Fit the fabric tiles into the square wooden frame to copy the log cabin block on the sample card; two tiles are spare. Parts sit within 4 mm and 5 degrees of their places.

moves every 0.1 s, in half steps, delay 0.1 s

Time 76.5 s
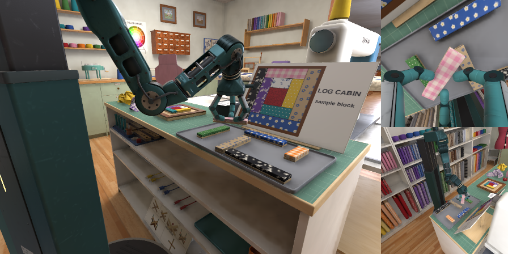C518 R533551414500600499470499405038t500470637i523513636m477513636e471527387

R448498619502448502500i498497499m503497499
R448498621502448502500i498497499m503497499
R448496621502446500500i498497499m503497499
R446496621502442500500i498497499m503497498
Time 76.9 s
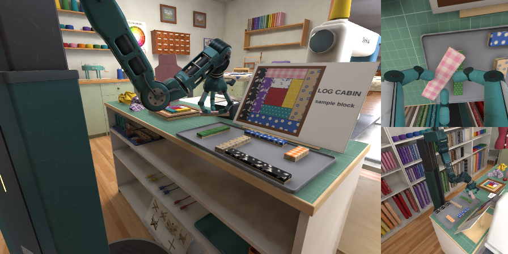C518 R522551439500600499507499400038t500470637i523513636m477513636e471526397

R448496619502440502500i498497499m503497498
R448496621502436502500i498497499m503497498
R452494619502432500500i498497499m502496498
R454494617502430500500i498497499m502496498
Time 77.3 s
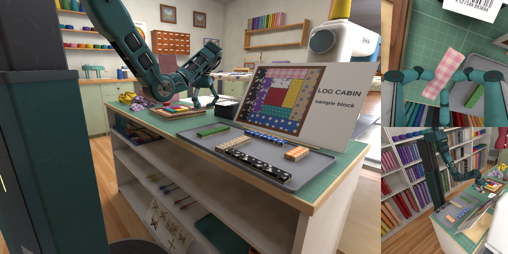C518 R511550464500600500549500413038t500470637i523513636m477513636e473522410

R460492618504428500500i498497499m502496498
R468492617508428497500i498497498m502496498
R479494611509428495500t500507496i499497498m502496498
R486496600509428493500i499497498m502496498
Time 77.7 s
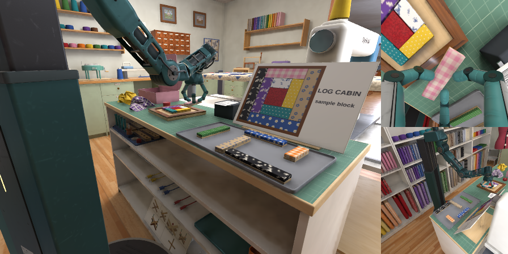C518 R504549488501600503586500449038t500470637i523513636m477513636e476511427

R488496580505426491500i499497499m502496498
R487500560503428492500i499497499m502496498
R485502544504428487500i499497499m502496498
R485504538510430485500i499497499m502496498
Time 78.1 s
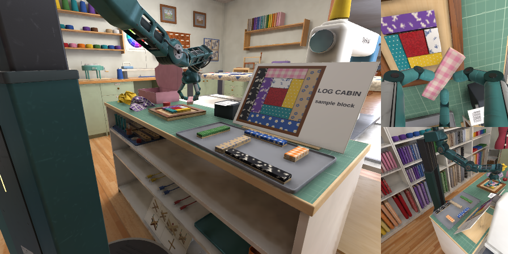C518 R502549504505600507600495499038t500470637i523513636m477513636e479492444

R486508536514432480500i499497499m502496498
R490508535515432476500i499497499m502496498
R494506531513430474500i499497499m502496498
R495506525509430477500i499497499m502496498
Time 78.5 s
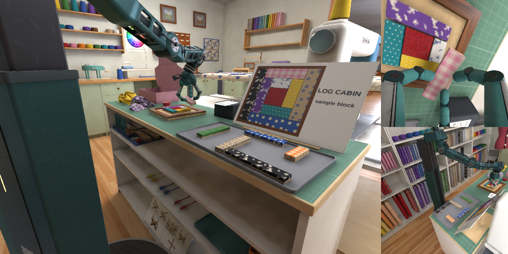C518 R500550512513597521587479545038t500470637i523513636m477513636e476485450

R496506519505430477500i499497499m502496498
R497504512501430478500i499497499m502496498
R495504507495430478500i499497499m502496498
R494502503492430481500i499497499m502496498
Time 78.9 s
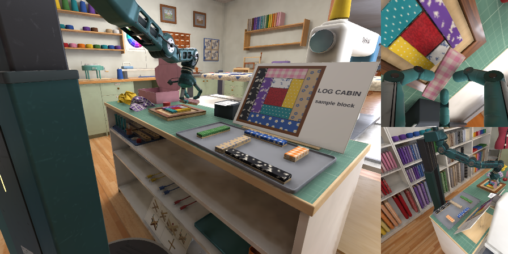C518 R499551516515594531550466580038t500470637i523513636m477513636e471486453

R494500497486428484500i499497499m501496498
R493498491482430486500i499497499m501496498
R488498485478430489500i499497500m501496499
R485498480477430491500i499497500m501496499
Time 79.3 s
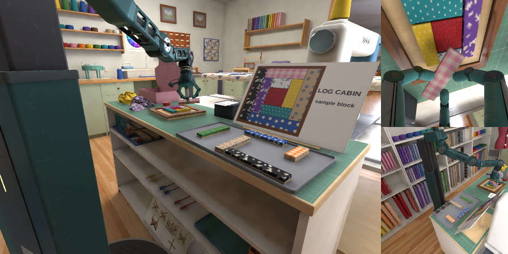C518 R498551515510596527500472596038t500470637i523513636m477513635e467485455

R483498476473432493500i499497499m501496499
R482496472469434496500i499497499m501496499
R481496474468434500500i499497499m501496499
R481498480470434504500i499497499m501496499
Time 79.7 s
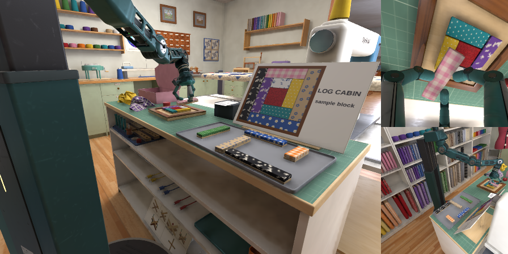C518 R494551509504599511453492588038t500470637i523513636m477513636e462486456

R490500501480430502500i499497499m501496499
R501504522492428501500i499497499m501496499
R506508535498426498500i499497499m501496499
R507508539500426498500i499497499m501496499
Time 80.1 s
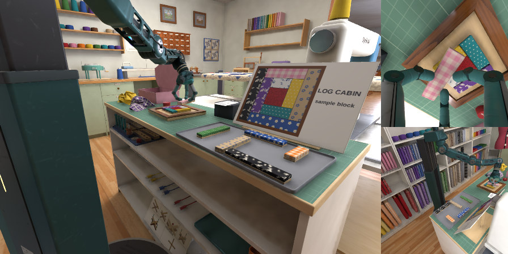C518 R493551510500600500416500555038t500470637i523513636m477513636e459486457

R507508541500426500500i499497499m501496499
R507510541502426500500i499497499m501496499
R506512532502426500500i499497499m501496499
R502514518502426500500i499497499m501496499
